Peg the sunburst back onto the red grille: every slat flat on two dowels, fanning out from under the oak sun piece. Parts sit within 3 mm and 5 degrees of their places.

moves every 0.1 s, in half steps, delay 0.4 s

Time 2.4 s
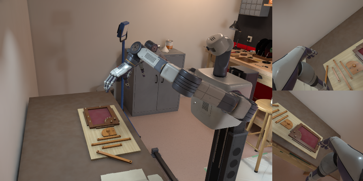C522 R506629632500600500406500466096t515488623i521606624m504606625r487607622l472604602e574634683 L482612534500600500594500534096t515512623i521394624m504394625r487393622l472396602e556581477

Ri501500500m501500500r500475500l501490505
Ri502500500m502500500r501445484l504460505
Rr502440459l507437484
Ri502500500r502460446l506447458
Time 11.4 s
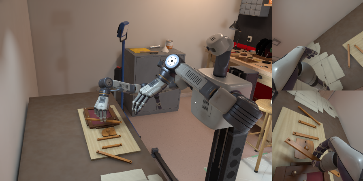C522 R459679571500600500482500402011t515532625i524558625m507558625r490540563l478539557e525656636 L518612478500600500594500534096t515512623i521394624m504394625r487393622l472396602e593588426

R462506587502534500500
R469508570500528502500
R478516549500520502500
R487522528500510500500
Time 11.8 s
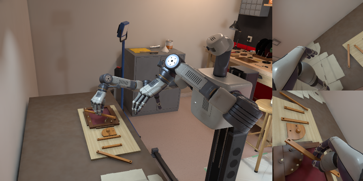C522 R450679591500600500458500409011t515532625i524558625m507558625r490540563l478539557e529653645 L518612478500600500594500534096t515512623i521394624m504394625r487393622l472396602e593588426

R494522511502504500500
R497518504
hold
hold
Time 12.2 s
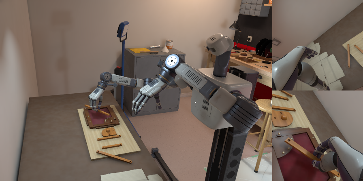C522 R443681606500600499440499420011t515532625i524558625m507558625r490540563l478539557e531652649 L518612479500600500594500534096t515512623i521394624m504394625r487393622l472396602e593588426

hold
R500502500502496502500
R500504502502494502500
R500504502
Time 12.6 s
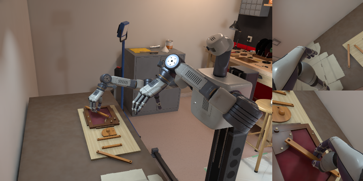C522 R442684608500600500439500421011t515532625i524558625m507558625r490540563l478539557e531653649 L518612478500600500594500534096t515512623i521394624m504394625r487393622l472396602e593588426

R500502502
R500504500
R500506500
R500508500
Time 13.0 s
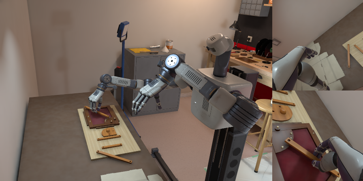C522 R442685608499600501441500419011t515532625i524558625m507558625r490540563l478539557e531653649 L518612478500600500594500534096t515512623i521394624m504394625r487393622l472396602e593588426

R498508500
R500508500
R500508500
hold
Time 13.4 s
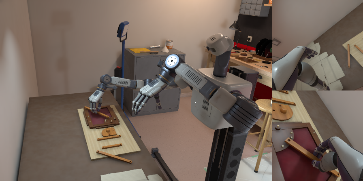C522 R442686608499600501441500419011t515532625i524558625m507558625r490540563l478539557e531653649 L518612478500600500594500534096t515512623i521394624m504394625r487393622l472396602e593588426

hold
hold
R500502500t500503500i500499500m500499500
Rt501500500i500499500m500499500
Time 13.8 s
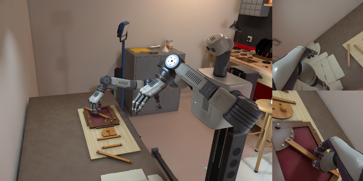C522 R442687608499600501441500419011t515532625i524558625m507558625r490540563l478539557e532654649 L518612478500600500594500534096t515512623i521394624m504394625r487393622l472396602e593588426

R500496500t500498500i500502500m500502500
R500484498t500496500i500504500m500504500
R501468496500498500500t500496499i500506499m500507499r500500501l500500501
R504460490500496500500t500498499i500504500m500505500r500500502
R513464470500490500500l500500502
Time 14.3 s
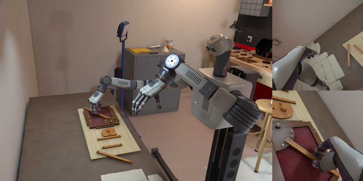C522 R442688608499600501441500419012t516532625i524559626m507558626r490540563l478539557e532654649 L518612478500600500594500534096t515512623i521394624m504394625r487393622l472396602e593588426

R523472445500482500500t500501500l501500501
R531480420500474500500r500500501l501500501
R535486406500470500500
R538492399500468498500
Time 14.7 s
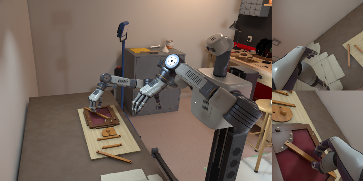C522 R443681607499600501443500418021t515528625i524564625m507564625r490540565l478539558e530652648 L518612478500600500594500534096t515512623i521394624m504394625r487393622l472396602e593588426

R540496399500468498500
R540498399498468498500
R540498401498468500500e481506456
R538498401500468500500e479504452
